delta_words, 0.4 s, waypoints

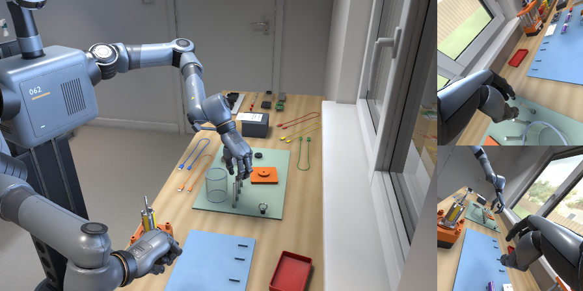R -135 619 587, 31 87 39, 55 -50 67, 18, tips 17 23 123, 26 70 125, 6 44 75, -13 40 67. L 35 658 976, 0 100 0, -66 0 75, 24, tips 17 -28 124, 25 -67 125, 6 -69 125, -13 -40 67. Base. Camera 797, -2 49 87, 100 3 0

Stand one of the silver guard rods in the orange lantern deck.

R right 0 close 1t500500500i500500500m500500501r500500500 L right 0 close 12t501492498i500506498m500506499r500500497 B500500500
